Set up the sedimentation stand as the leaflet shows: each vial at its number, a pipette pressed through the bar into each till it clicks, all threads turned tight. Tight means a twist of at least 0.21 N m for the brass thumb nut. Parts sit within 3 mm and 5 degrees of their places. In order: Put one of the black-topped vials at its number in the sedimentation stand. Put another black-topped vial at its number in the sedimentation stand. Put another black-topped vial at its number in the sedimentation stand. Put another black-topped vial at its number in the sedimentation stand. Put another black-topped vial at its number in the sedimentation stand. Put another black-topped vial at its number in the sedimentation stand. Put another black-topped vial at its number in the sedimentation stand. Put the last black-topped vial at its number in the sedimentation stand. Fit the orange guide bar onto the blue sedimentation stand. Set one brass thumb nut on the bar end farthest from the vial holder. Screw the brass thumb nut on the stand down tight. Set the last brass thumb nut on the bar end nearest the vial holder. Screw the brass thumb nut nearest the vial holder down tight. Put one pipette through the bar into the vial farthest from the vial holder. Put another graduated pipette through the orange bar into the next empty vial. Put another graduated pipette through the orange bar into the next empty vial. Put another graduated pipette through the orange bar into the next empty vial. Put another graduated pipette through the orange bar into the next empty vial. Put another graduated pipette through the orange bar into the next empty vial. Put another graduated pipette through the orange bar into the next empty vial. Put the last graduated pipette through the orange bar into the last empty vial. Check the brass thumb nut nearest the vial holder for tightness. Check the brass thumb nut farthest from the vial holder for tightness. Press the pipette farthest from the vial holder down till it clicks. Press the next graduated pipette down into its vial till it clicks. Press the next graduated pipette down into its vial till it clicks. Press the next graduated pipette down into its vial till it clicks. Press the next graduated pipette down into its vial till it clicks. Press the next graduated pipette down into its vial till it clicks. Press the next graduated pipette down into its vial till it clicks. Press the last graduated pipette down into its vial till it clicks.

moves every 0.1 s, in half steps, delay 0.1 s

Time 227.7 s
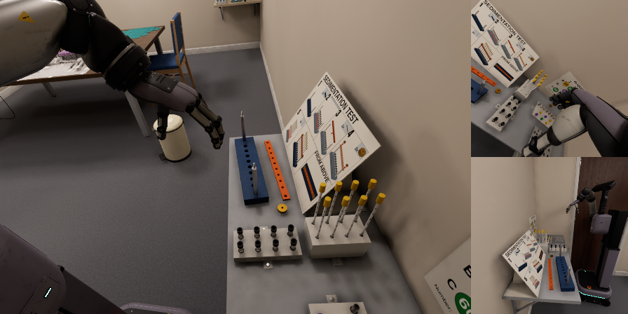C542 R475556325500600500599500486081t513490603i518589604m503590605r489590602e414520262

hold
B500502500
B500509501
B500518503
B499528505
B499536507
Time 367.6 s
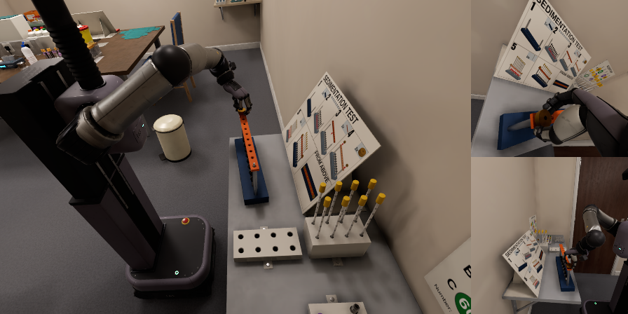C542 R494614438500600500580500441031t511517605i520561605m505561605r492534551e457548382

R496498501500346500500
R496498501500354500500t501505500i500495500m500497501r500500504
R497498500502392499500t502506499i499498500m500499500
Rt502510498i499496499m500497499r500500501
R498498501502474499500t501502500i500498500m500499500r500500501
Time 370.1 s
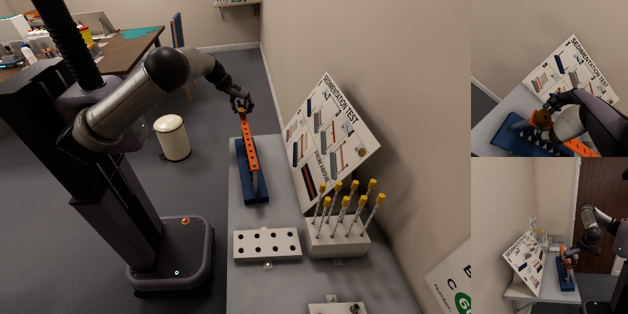C542 R494614438499600500600501507031t511517605i520561605m506560605r492534552e459546363

Rt502509498i499497499m500497499r500500501
R498498501502474499500t501501500i500499500m499500500r500500501
R498498501500500500500t500505499i500496499m500498499r500500499
R498498501500544500500t500509498i500494499m500495499r500500498e497492534
R498500501500588500500t500513497i499493499m500494499
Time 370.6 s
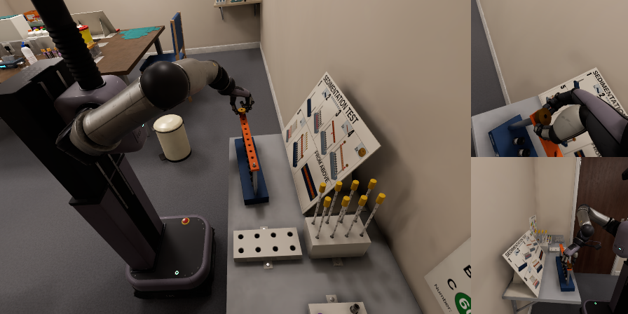C542 R494614438500600500591500541025t513521604i520559605m505559605r492534555e460547357

R498498501500624500500t500512497m500495499r500500498
R498498501499642498500r500500498e487494622
R498498501499648498500t502512497r500500498
R498500501499650498500r500500498e489530623
R498500501499650498500
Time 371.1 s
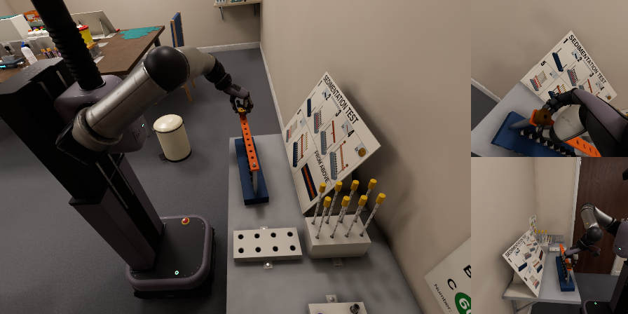C542 R494614438499600500593501463023t511522604i520558605m505557605r492534551e457546378

R497498500499642498500r500500498e491554603
R497498500499606498500
hold
R499498498500528500500t503510498i500496499m500497499r500501498
R499498498t503508498i500497499m500498499
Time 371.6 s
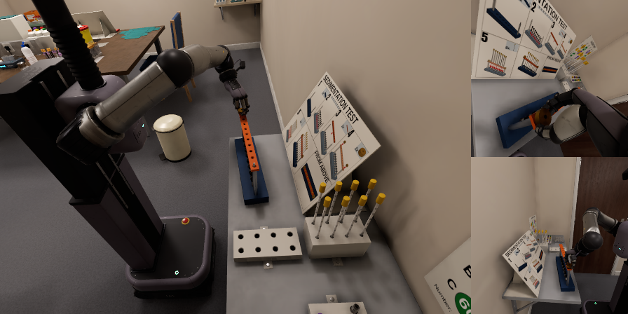C542 R494614438500600500544500410023t511522604i520558605m505557605r492534549e456554391

Rt503509498i499496499m500497499
Rr500501499
Rt502507499i499497500m500498500
R499498498500502500500t500502500i500499500m500499500
R499498498500496500500t500499500i501501500m500501500r500499501
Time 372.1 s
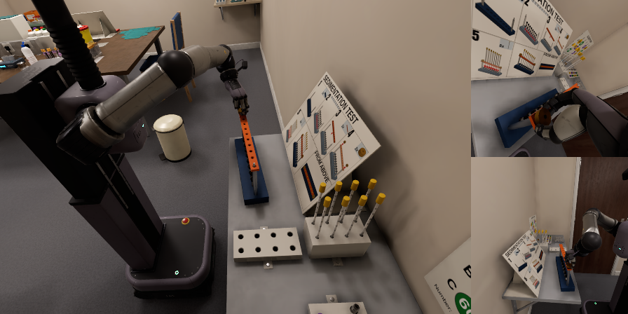C542 R494614438500600500542500409024t512521604i520558605m505558605r492536547e456554392

R499500498500458500500t500498500i500502500m500502500
R502500499500414500500t500498500i500503500m500503500e506462442
R500500500500376500500
R499498498500358500500e512456395
R497498500500350500500
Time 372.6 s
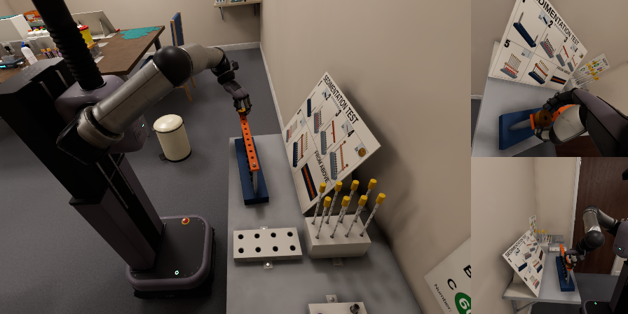C542 R494615438500600500575500433030t511518605i520561605m505560605r492535548e456550386

R497498500500348500500e515484371
R496498501500346500500
R496498501500354500500t501504500i500495500m500496500r500499507e515518373
R497498500502392499500t501505500i499497500m500499500
Rt502510498i499495499m500496499r500500504
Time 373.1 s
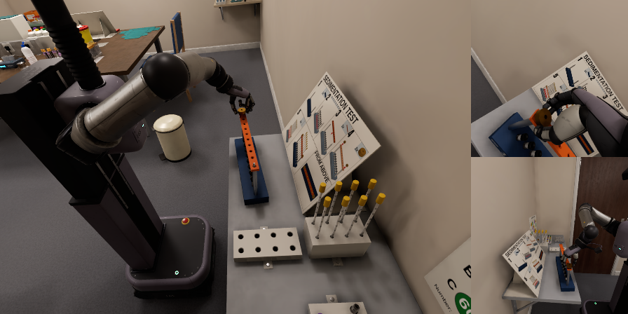C542 R494614438499600500595501531026t512520605i520559606m505559605r492534553e460547359

Rt501502500i500498500m500499500r500500502
R498498501500500500500t500506498i500495499m500497499
R498498501500544500500t499510498i500493499m500496499r500500498
R498498501500588500500t499509498i499494499e492482576
R498498501499624498500
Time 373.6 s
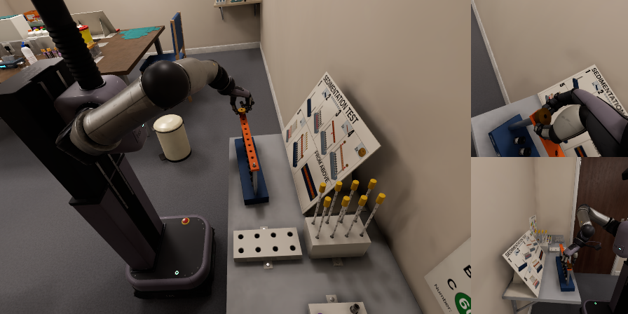C542 R494614438499600500596501526024t512522604i521558606m505557605r492534553e459547360

R498498501499644498500r500500498e487496622
R497498500499650498500t502509498r500500498
R497498500499652498500r500500498e488530624
R497498500499652498500
R497498500499646498500t502507499i500497499m500498500r500500499
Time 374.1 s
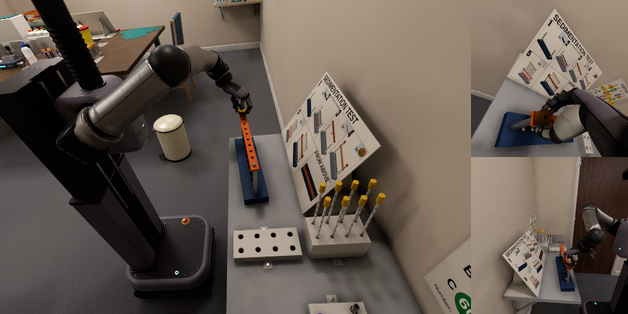C542 R494614438499600500583501445024t511521604i520557606m505557605r492534550e457547378

R497498500499608498500t501503500i500499500m500499500e493546575
R497498500499558498500t500499500i500501500m500501500r500500501
R499498498499486498500t500498500i500503500m500502500
R499498498500422500500t500497500i500504500m500504500e507468449
R499498498500378500500
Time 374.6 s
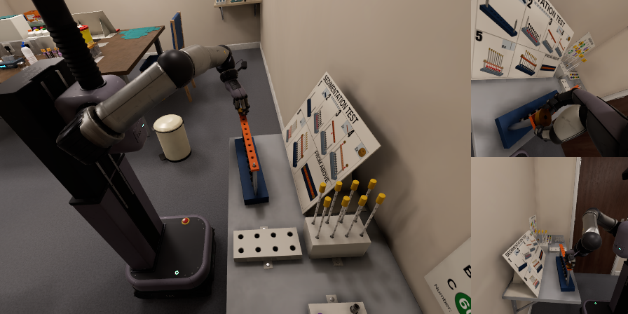C542 R494615438500600500553500415029t511518605i520560606m505559605r492534551e456552389

R499498498500356500500t500498500m500501500e512454392
R497498500500348500500i500501500r500500501
R496498501500344500500t501500500m500500499r500500502e514482369
R496498501500344500500t501500500m500501500
R494498500500352500500t502505500i499495500m500496501r500500504
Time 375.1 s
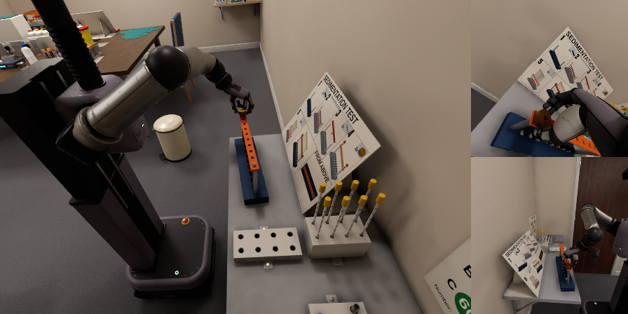C542 R494615438500600500599500486032t511517605i521562606m505560605r492534552e458546373

R497498500502390499500t502505499i499497499m500499500r500500503e510520407
Rt501504500i500496500m500498500
R498498501502474499500t501503499i500497499m500499499
R498498501500500500500t500507498i500495499m500496499r500500499
R497500503500544500500t501512497i499493498m500494498r500500497
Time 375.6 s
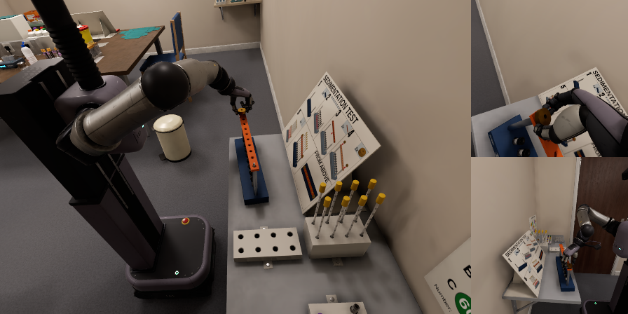C542 R494614438500600500591500542026t513521604i520559605m505558605r492534555e460548357

R498500501500588500500t501512497i499493498e493484575
R498498501500626500500
R498498501499644498500t501507499i499495500m500498500r500500498e488496621
R498498501499650498500t502508499r500500498
R497498500499652498500t502510498i499495499m500497499r500500498e488528624
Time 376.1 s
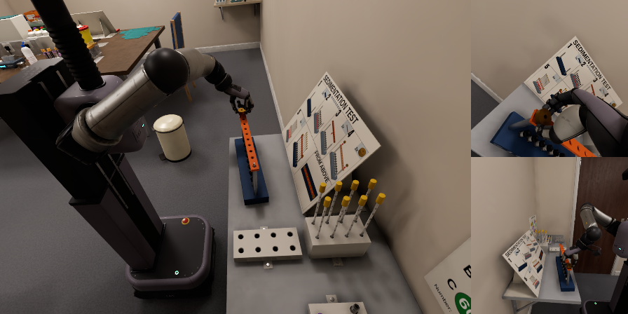C542 R494615438499600500598501481024t511521604i520558605m506557605r492534552e458546369

R497500500499652498500t503509498i499496499r500500498
R497498500499644498500t502508498i500497499m500498499e491556603
R496498501499608498500t501503499i500499500m500499500r500500501
R497498500499560498500t500499500i500501500m500501500
R499498498499486498500t500498500i500502500m500502500
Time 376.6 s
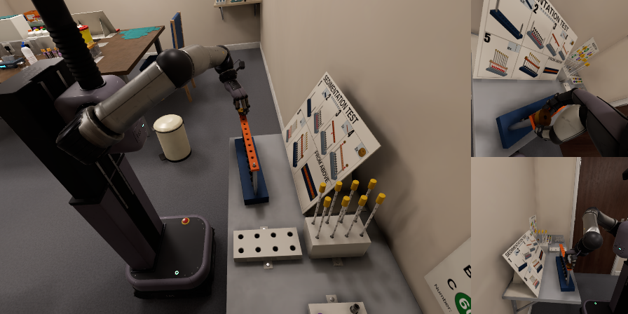C542 R494615438500600500546500411024t511520604i520558605m506557605r492534550e456553390

R499498498500422500500t500497500i500504500m500504500e505466451
R499498498500378500500t501497500
R499498498500356500500m500502500e511454393
R497498500500348500500
R496498501500344500500i500501500e515484371
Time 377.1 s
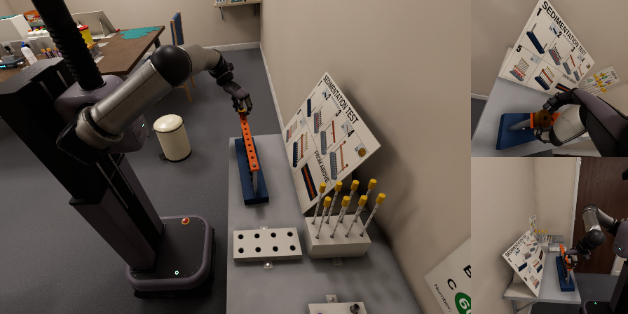C542 R494615438500600500590500456032t512516604i520562606m506561605r492534551e457547378

R496498501500344500500r500500502
R496498501500352500500t501505501i500495500m500497501r500500504
R497498500502390499500m500496501
Rt501505500e505516445
R498498501502474499500t501504499i499497499m500498499
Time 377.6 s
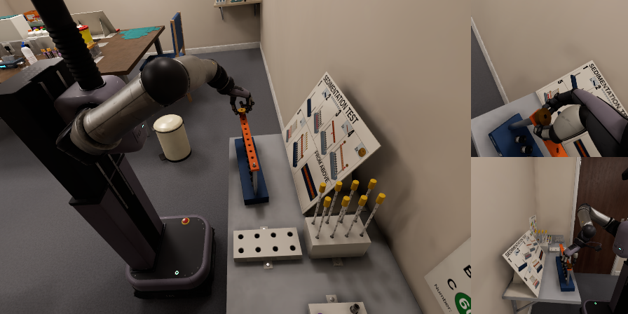C542 R494614438500600500592500539026t512520605i520559606m506558606r492534555e459547357

R497500503500500500500t501508497i499495498m499497498r500500498
R497500503500544500500t501511497i499494498m499496498
R497498503498588501500t501511497i499493498m500495498e495484573
R497498503499624498500t501511498i499493499r500500498
R497498503499644498500t501507498i499495499m500497499r500500498e488496621
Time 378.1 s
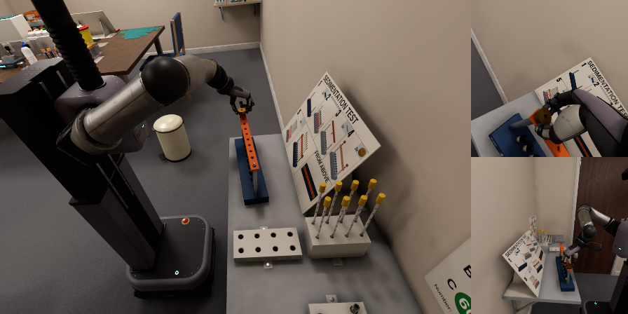C542 R494615438499600500599501510023t511522604i520558605m505557605r492534553e459546364

R498498501499650498500t502508498r500500498
R497498500499654498500t503510498i499495499m500496499r500500498e487528622
R497498500499654498500t503512497i499494499r500500498
R497498500499646498500r500500498e491556603
R497498503499608498500t504513497r500500498
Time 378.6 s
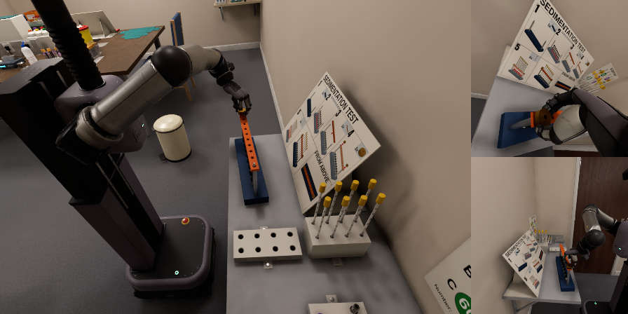C542 R494615438500600501564501423023t511521604i520557605m505557605r492534550e457550387

R497498500499566498500r500501498
hold
hold
R500498500t503508499i500496499m500498500r500501499
hold
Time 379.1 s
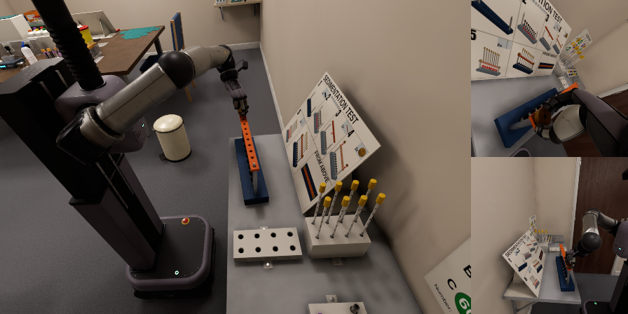C542 R494615438500600500539500408024t512521604i520558605m505557605r492535547e456554392

Rm500498499
hold
Rt502506499i499497499m500498499
Rt501502500i500499500m500499500
R500498500500494500500t500499500i500501500m500501500
R502498499500458500500t500498500i500502500m500502500
R502498499500412500500t500497500i500504500m500504500e506460442
R499500498498374501500t500497500
R499498498500354500500e511454393
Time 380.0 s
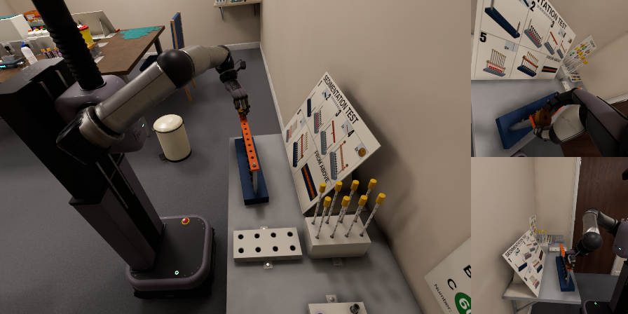C542 R494615438500600500553500415028t511518605i520560605m505559605r492536547e456552389

R496498498500348500500
R496498501500346500500e515482371
R496498501500346500500t501500500r500499503
R496498501500352500500t501506500i500495500m500496500r500498509e515518373
R497498500500390500500t501506500i499498500m500499500r500498508
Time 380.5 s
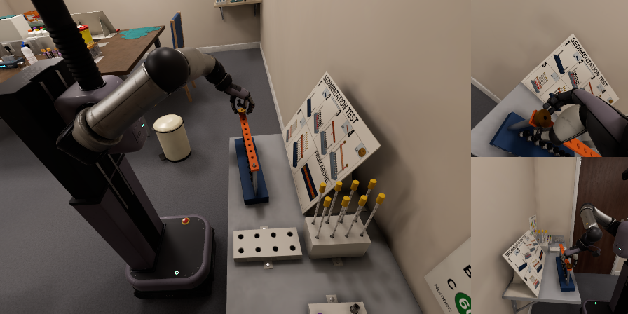C542 R494615438500600500600501506033t512516605i520562605m505561605r492535548e459546363

R497498500t501510498i499496499m500497499r500500504
R498498501500474497500t500502500i500498500m500499500r500500502
R498498501502500499500t501506498i500496499m500497499r499500500
R500498503500544500500t501510498i500493499m500495499r500500498
R498500501500588500500t501513496i499493498m500495498e493484572
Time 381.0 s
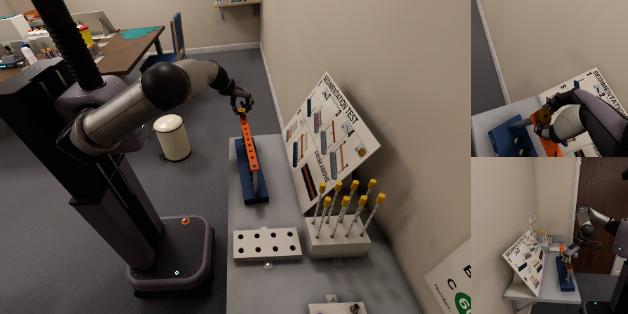C542 R494615438500600500591500542025t512521605i520559605m505559605r492534555e460548357

R498500501500622500500t501512497
R498498501499640498500t502513497i499493499m500495499r500500498
R498498501499646498500r500500498e488510624
R498498501499650498500r500500498
R498500501499650498500e490544617
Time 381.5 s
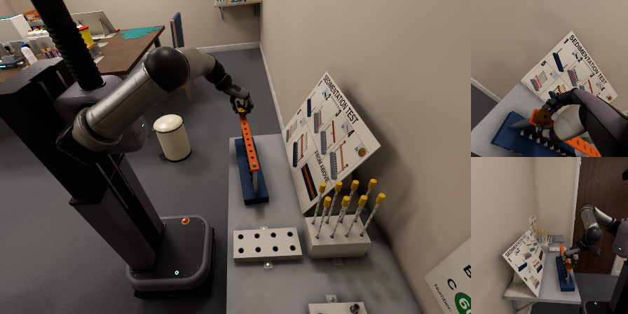C542 R494615438499600500593501464023t511521604i520557605m506557605r492534551e458547378

R498498501499644498500t503510498i499496499m500498499r500500498
R498498501499608498500t501503500i500499500m500499500r500501500
R498498501499560498500t500499500i500501500m500501500r500500501
R500500500500488500500t501498500i500502500m500502500e502498493
R499500498500424500500t501497500i500504500m500503500
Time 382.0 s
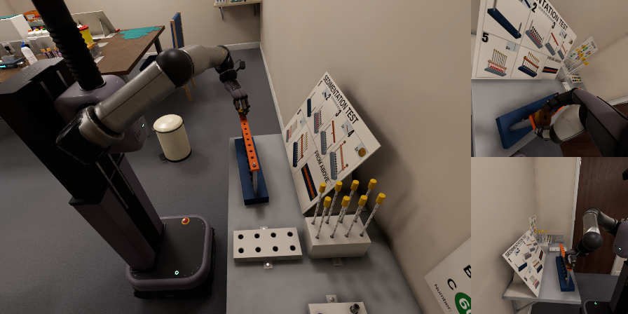C542 R494615438500600500545500411026t510519605i521558606m506558605r492534551e456553391

R499498498500380500500i500504500m500503500e511458414
R497498497500358500500
R497498500500350500500e513468380
R496498501500348500500r500500501
R496498501500348500500e515502371
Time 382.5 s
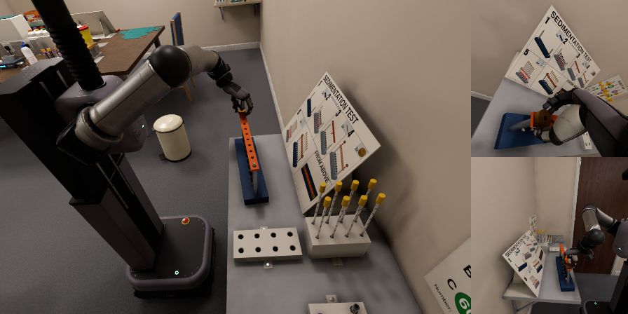C542 R494615438500600500595500468032t511517605i521562606m506561605r492534551e458546373

R497498500500356500500t502505500i499495500m500496500r500500504
R497498500500392500500t502505499i499497499m500499500
Rt502510498i499495499m500497499r500500501
R498498501500474497500t501502500i500498500m499500500r500500501
R498498501500500500500t500505499i500496499m500498499
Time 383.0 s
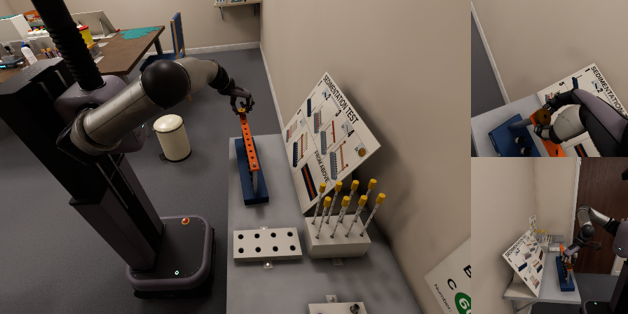C542 R494615438500600500592500539026t513521604i520559605m506559605r492534555e460548357

R498498501500544500500t500510498i499493499m500496499r500500498e499492533
R498500501500588500500
R498500501500622500500t500508498i499495499
R498498501499640498500i499495499r500500498e487496620
R498498501499646498500t503508498r500500498
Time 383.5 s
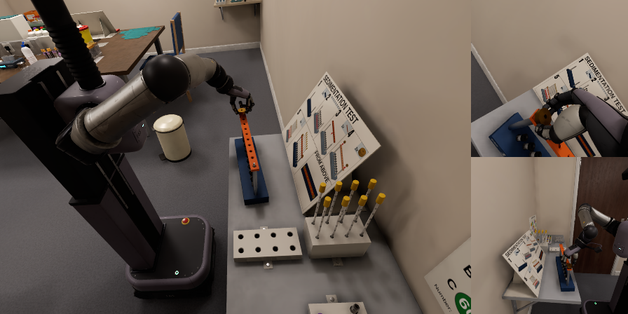C542 R494615438499600500599501510023t511522604i520558605m505557604r492534553e459546364

R498498501499650498500r500500498e488530621
R498498501499650498500
R497498500499644498500t502508499m500498500r500500499
R497498500499608498500t501503500i500499500m500499500e493544575
R497498500499558498500t500499500i500501500m500501500r500500501
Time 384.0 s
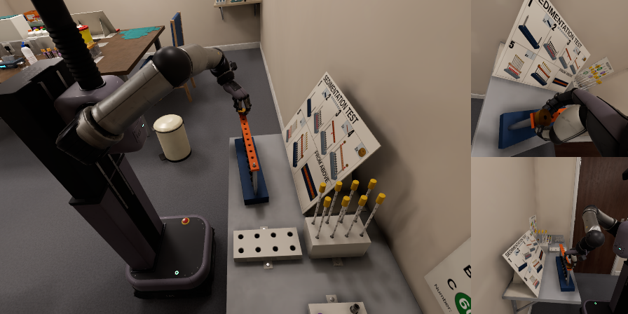C542 R494615438499600500565501424024t511520604i520557605m505557604r492534551e457550386

R497500500499486498500t500498500i500503500m500502500
R499500498500424500500t501498500i500503500m500503500e507470449
R500498500500380500500
R499498498500358500500m500501500e512458392
R497498500500350500500
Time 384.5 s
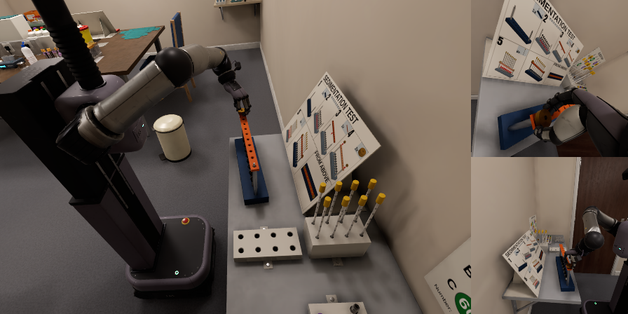C542 R494615438500600500568500427029t511518604i520560605m506560605r492534551e457550386

R497498500500346500500e514484372
R496498501500346500500
R497498500500354500500t501505500i500496500m500497501r500500504e514516375
R497498500502392499500t502505499i500498499m500499500
Rt502509498i500496499m500497499r500500501
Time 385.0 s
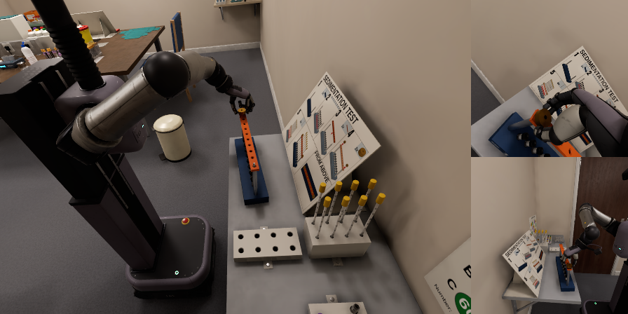C542 R494615438499600499597501525027t512519605i520559605m505559605r492534553e460547359

R498498501502474499500t501513497i499494499m500495498r500500498
R497498503500502500500
R497498503500544500500r500500498
R497498503500588500500i500493499m500495499r500500498e493484572
R498498501500622500500i500493498r500500498
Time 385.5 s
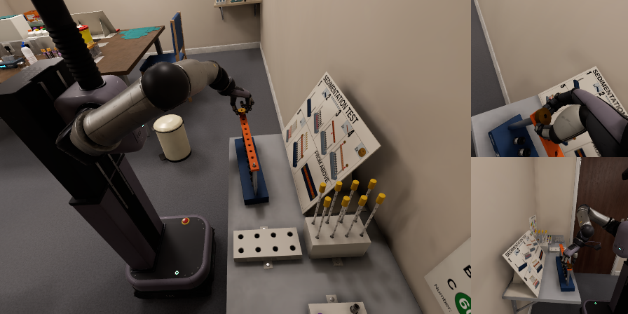C542 R494615438500600500594500533023t512522604i520559605m506558605r492534552e459547360

R498498501499640498500r500500498
R498498501499648498500r500500498e486510625
R498498501499650498500
R498498501499650498500t504513497i499495499r500501498e490544617
R498498501499644498500
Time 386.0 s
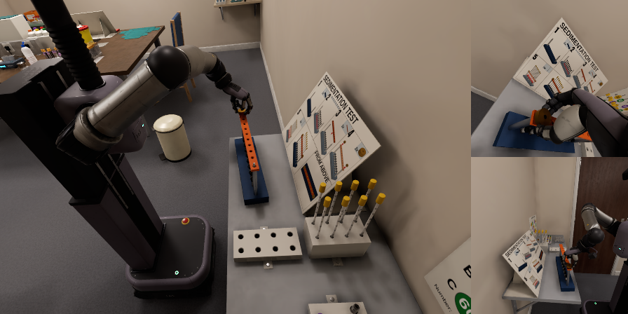C542 R494615438499600501584501446023t510521604i520557605m506557605r492534549e457548382

R498498501497608500500
hold
Rr499501499
hold
Rt505510498i499496499m499497499
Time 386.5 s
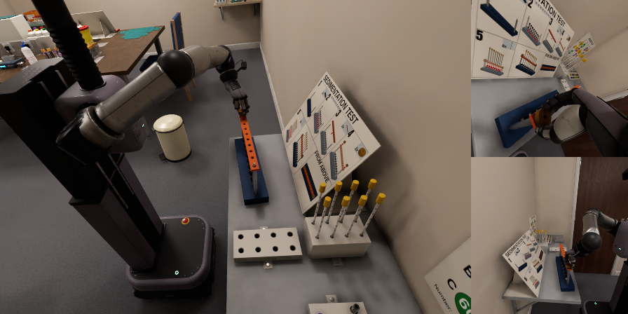C542 R494615438500600500544500410023t510522604i520557605m506557605r492535548e456554392

Rt505512498i499495499m499496499
Rt503510498i499496499m500497499
R500498500500502500500t500503500i500498500m501499500
R502498499500496500500t499499500i500501500m501501500
R502500499500458500500t499498500i500502500m500502500e505482472
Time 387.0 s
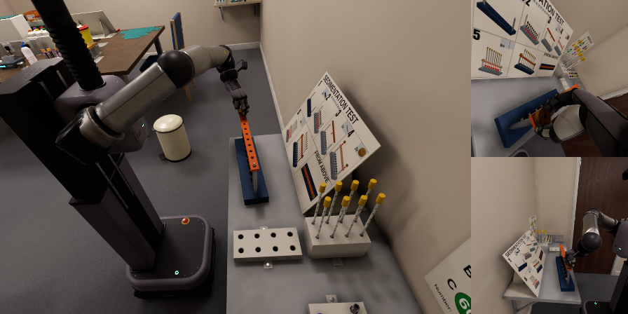C542 R494615438500600500542500409024t511521605i520558605m505557605r491536547e456554392

R502500499502414499500t500497500i500503500m500503500
R499500498502376499500m500503500e512454410
R496498498500358500500
R496498498500350500500t500499499e513468380
R496498501500348500500
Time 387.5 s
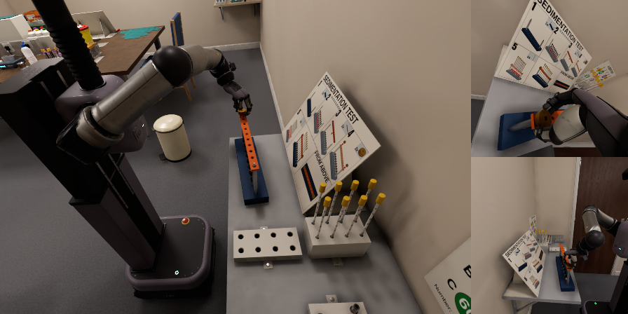C542 R494615438500600500586500450031t511517605i520561605m506561605r491536547e458547377

R496498501500348500500r500499502e514502369
R496498501500356500500t502505500i499496500m500496500r501498508
R497498500500392500500t502504500i499498500m500498500
Rt502508499i499496499m500497499r500499504
R498498501502474499500t501499500i500499500m500499500r500500502
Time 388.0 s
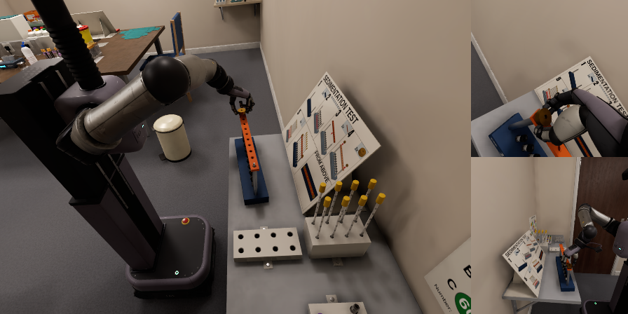C542 R494615438500600500593500536027t512520604i520559606m506559605r492534554e460548357

R498498501500502500500t500504499i500496499m500497499
R497498503500546500500t500508499i500494499m500495499r500501498e497492534
R498500501500590500500t500512497i499493498m499494498r500500497
R497500503500628500500i499494499e491488606
R498498501499646498500t501512498i499493499r500500498
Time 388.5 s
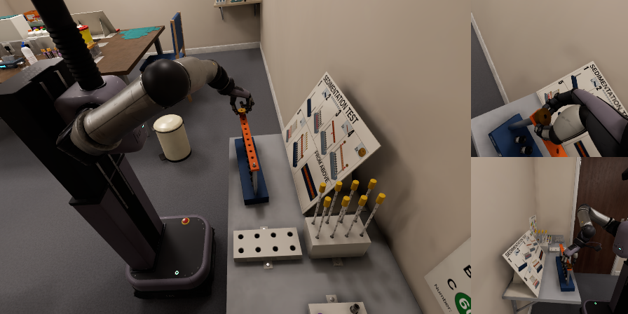C542 R494615438499600500598501518023t512521604i520558605m505557605r492534552e459546364

R498498501499654498500m500495499r500500498e486512628
R497498500497656497500t503512498r500500498
R497500500499656498500t503512497r500500498e488546618
R497498500499648498500t503510498i499496499m500497499
R497500500499610498500t501503500i500499500m500499500r500500501
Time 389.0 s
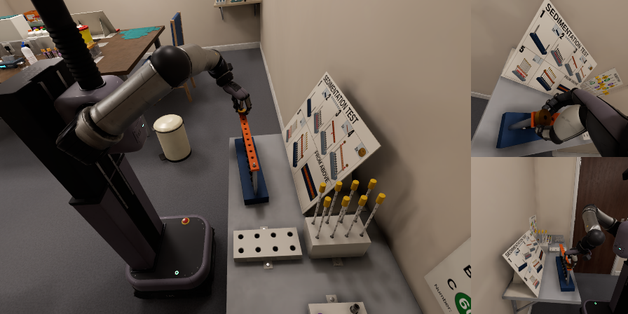C542 R494615438499600500568501427023t511521604i520557605m505556605r492534550e457551387

R497498500499560498500t500499500i500501500m500501500
R497498500499484498500t500498500i500502500m500502500e502496490
R499500498500420500500t500497500i500504500m500504500
R499498498500374500500t500497500e512454410
R499498498500352500500
